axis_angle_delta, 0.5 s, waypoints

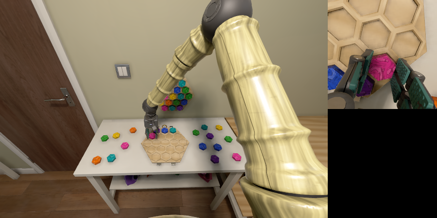R 703 -72 38, 1 1 -100, 20 98 1, 43. Base. Head -13 36. Camera 135 -20 660, 79 -18 -59, -22 -97 0

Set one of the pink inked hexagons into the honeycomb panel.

position: 0.0 0.0 -0.2; gripper: 3.6
